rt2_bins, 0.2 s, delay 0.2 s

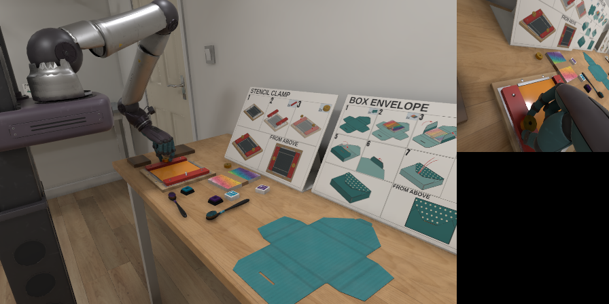R 366 211 39, 1 0 -100, 61 -79 0, 11, tips 15 28 124, 19 63 125, 6 45 62, -10 43 56, -22 42 51. Base. Camera -23 -863 419, 50 80 -32, 83 -55 -8

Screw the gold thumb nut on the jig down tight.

0 128 128 129 128 128 90 255 129 127 129 128 129 129 128 128 128 128 128 128 128 128 128 128 128 128
